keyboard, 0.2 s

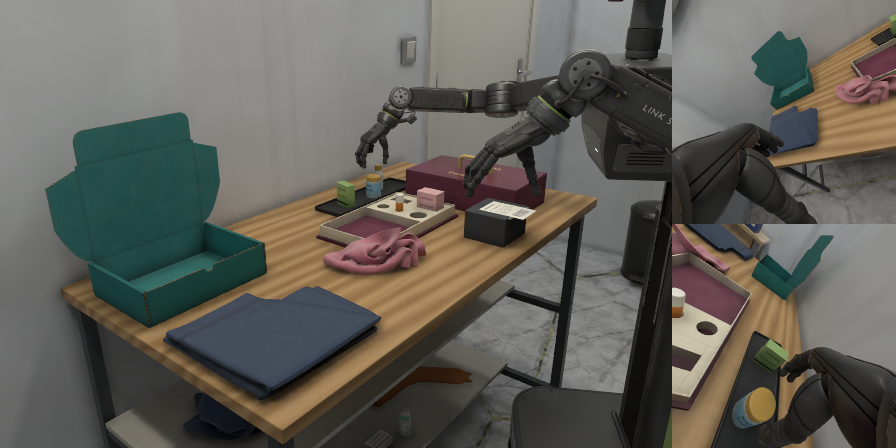R 100 465 1684, 0 100 -1, -90 0 -44, 61, tips 12 2 104, 20 76 106, 5 77 105, -8 33 55, -18 33 50. L 253 288 869, 0 100 0, 98 0 -20, 81, tips 13 10 103, 18 -89 104, 3 -90 105, -11 -90 102, -24 -88 86. Base. Camera 1376, -1 36 93, 100 3 0

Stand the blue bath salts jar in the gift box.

R> f9
